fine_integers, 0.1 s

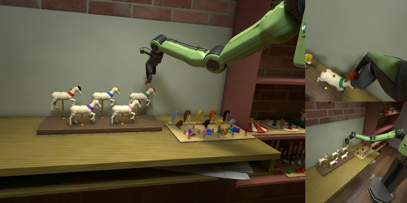R 585 -597 238, 2 -5 -100, 39 -92 6, 12, tips 15 27 124, 15 64 125, 6 45 62, -10 43 56. Base. Camera 365 532 412, 16 -96 -25, -98 -18 7
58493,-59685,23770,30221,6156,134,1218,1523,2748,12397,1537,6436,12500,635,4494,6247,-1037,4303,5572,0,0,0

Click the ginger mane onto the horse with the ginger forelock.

58658,-59428,22743,30253,6175,224,59,1617,3768,12143,1679,5419,12210,632,4446,6318,-1034,4265,5603,-5,0,-1
